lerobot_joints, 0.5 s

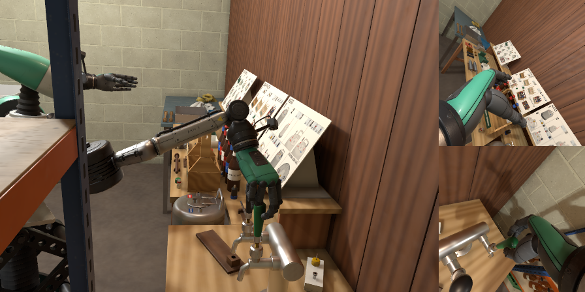R joints 15 101 11 70 59 -99 68, 361 -735 1120, -1 1 -100, -10 -99 -1, 29, tips 15 25 124, 23 68 125, 6 70 125, -10 40 63, -22 39 56. L joints 63 49 -17 144 32 -87 134, 475 148 1277, 72 -69 -8, -69 -72 2, 96, tips 15 12 123, 21 -106 124, 4 -106 125, -13 -107 122, -28 -104 102. Torso joints 222. Base. Camera -179 -1202 1494, 62 72 -31, 77 -64 6
{"right_j1.pos": 15.3, "right_j2.pos": 101.1, "right_j3.pos": 10.6, "right_j4.pos": 70.1, "right_j5.pos": 59.1, "right_j6.pos": -98.9, "right_j7.pos": 67.6, "right_grip.pos": 30, "right_thumb_x.pos": 15.2, "right_thumb_y.pos": 25.1, "right_thumb_z.pos": 124.2, "right_index_x.pos": 23.4, "right_index_y.pos": 68.2, "right_index_z.pos": 124.7, "right_middle_x.pos": 6.1, "right_middle_y.pos": 69.5, "right_middle_z.pos": 125.1, "right_ring_x.pos": -9.9, "right_ring_y.pos": 39.6, "right_ring_z.pos": 62.7, "right_little_x.pos": -21.5, "right_little_y.pos": 39.4, "right_little_z.pos": 56.5, "left_j1.pos": 62.8, "left_j2.pos": 48.8, "left_j3.pos": -17.2, "left_j4.pos": 143.6, "left_j5.pos": 32.1, "left_j6.pos": -87.4, "left_j7.pos": 133.9, "left_grip.pos": 100, "left_thumb_x.pos": 15.0, "left_thumb_y.pos": 12.0, "left_thumb_z.pos": 123.1, "left_index_x.pos": 21.1, "left_index_y.pos": -105.7, "left_index_z.pos": 124.2, "left_middle_x.pos": 4.0, "left_middle_y.pos": -106.2, "left_middle_z.pos": 125.3, "left_ring_x.pos": -12.6, "left_ring_y.pos": -106.9, "left_ring_z.pos": 121.5, "left_little_x.pos": -28.1, "left_little_y.pos": -104.4, "left_little_z.pos": 102.2, "t1.pos": 221.6, "forward.pos": 0.0, "left.pos": 0.0, "turn_left.pos": 0.0}

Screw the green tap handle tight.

{"right_j1.pos": 27.8, "right_j2.pos": 77.7, "right_j3.pos": 35.5, "right_j4.pos": 70.5, "right_j5.pos": 49.7, "right_j6.pos": -97.4, "right_j7.pos": 1.4, "right_grip.pos": 30, "right_thumb_x.pos": 15.0, "right_thumb_y.pos": 24.8, "right_thumb_z.pos": 124.2, "right_index_x.pos": 23.4, "right_index_y.pos": 68.6, "right_index_z.pos": 125.2, "right_middle_x.pos": 6.1, "right_middle_y.pos": 69.6, "right_middle_z.pos": 125.1, "right_ring_x.pos": -9.8, "right_ring_y.pos": 39.6, "right_ring_z.pos": 65.3, "right_little_x.pos": -21.4, "right_little_y.pos": 39.4, "right_little_z.pos": 58.8, "left_j1.pos": 63.3, "left_j2.pos": 48.8, "left_j3.pos": -17.3, "left_j4.pos": 143.6, "left_j5.pos": 32.3, "left_j6.pos": -87.7, "left_j7.pos": 134.1, "left_grip.pos": 100, "left_thumb_x.pos": 15.0, "left_thumb_y.pos": 12.0, "left_thumb_z.pos": 123.1, "left_index_x.pos": 21.1, "left_index_y.pos": -105.6, "left_index_z.pos": 124.2, "left_middle_x.pos": 4.0, "left_middle_y.pos": -106.2, "left_middle_z.pos": 125.3, "left_ring_x.pos": -12.6, "left_ring_y.pos": -106.9, "left_ring_z.pos": 121.5, "left_little_x.pos": -28.1, "left_little_y.pos": -104.4, "left_little_z.pos": 102.2, "t1.pos": 220.9, "forward.pos": 0.0, "left.pos": 0.0, "turn_left.pos": 0.0}
